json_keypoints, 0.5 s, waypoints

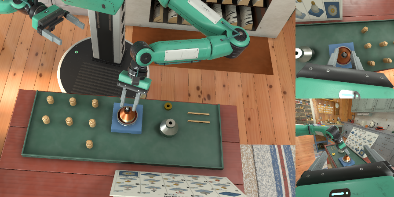R 408 39 317, 35 93 -7, 91 -32 25, 110. L 538 283 137, 58 -7 -81, -10 -99 1, 36. Base. Camera 1094 403 1233, -48 -5 -88, -22 97 7
{"right": {"points": [366.2, -73.4, 325.6, 349.0, 59.6, 300.6, 467.6, 17.6, 333.3]}, "left": {"points": [468.4, 291.0, 234.5, 534.6, 255.1, 137.0, 540.5, 311.2, 136.7]}, "base": [0.0, 0.0, 0.000]}

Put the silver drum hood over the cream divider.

{"right": {"points": [366.2, -73.4, 325.7, 349.0, 59.7, 300.7, 467.6, 17.7, 333.3]}, "left": {"points": [469.5, 355.9, 236.7, 542.9, 335.0, 138.8, 533.0, 397.7, 138.6]}, "base": [-0.2, 0.0, 0.000]}
